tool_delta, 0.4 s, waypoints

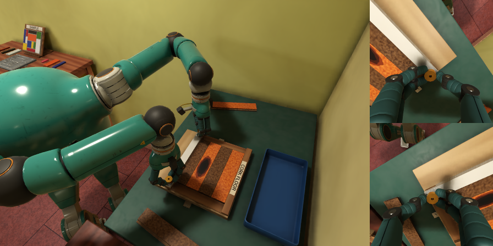R -75 548 349, -2 100 0, 78 2 62, 15, tips 0 -17 145, 12 16 146, -12 15 146. L 33 549 556, 0 100 0, -30 0 95, 15, tips 0 17 145, 12 -15 146, -12 -15 146. Base. Camera 585, -3 68 74, 100 5 0

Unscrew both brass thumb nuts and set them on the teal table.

R500501500500500397485t500506498i500496498m500497499 L503499500500501398486t500495498i500504499m500503499 B500500500
